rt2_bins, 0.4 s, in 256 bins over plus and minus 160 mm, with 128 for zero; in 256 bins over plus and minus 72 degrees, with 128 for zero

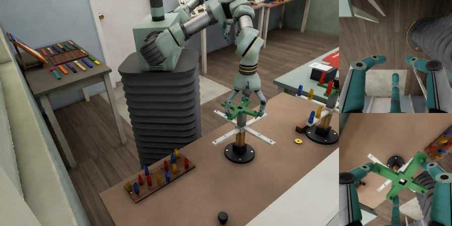R 416 -382 310, 0 0 -100, -86 52 0, 116, tips 0 -60 147, 59 35 147, -59 35 147. L 370 300 364, 0 0 -100, -25 -97 0, 50, tips 0 33 146, 28 -17 146, -29 -17 147. Base. Camera 336 -1186 829, -21 81 -55, 98 19 -10

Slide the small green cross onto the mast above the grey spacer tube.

0 128 131 129 128 128 126 74 128 128 128 128 128 128 128 128 128 128 128 128 128 128 128 165 128 128 128 128 128 128 128 128 128 128 128 128
